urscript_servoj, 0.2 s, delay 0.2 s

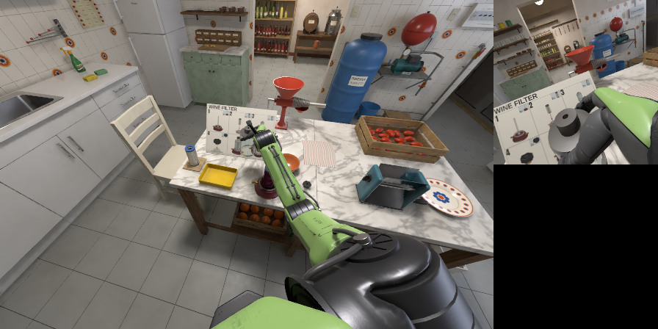R joints 29 20 83 -56 85, 712 -337 1059, 71 32 -63, 39 -92 -2, 78, tips 15 1 125, 24 94 126, 6 94 125, -10 43 56. Torso joints 812. Base. Camera 122 -36 1566, 61 -30 -74, -44 -90 0
servoj([0.5064, 0.3448, 1.4480, -0.9745, 1.4862])
rq_move(49)
set_thumb([0.015, 0.001, 0.125])
set_index([0.024, 0.094, 0.126])
set_middle([0.006, 0.094, 0.125])
set_ring([-0.010, 0.043, 0.056])
set_torso([0.812])
set_base([0.000, 0.000, 0.0000])

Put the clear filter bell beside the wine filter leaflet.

servoj([0.6301, 0.2607, 0.9433, -0.5681, 1.3826])
rq_move(88)
set_thumb([0.017, 0.020, 0.125])
set_index([0.023, 0.085, 0.127])
set_middle([0.006, 0.086, 0.125])
set_base([0.000, 0.000, -0.0003])
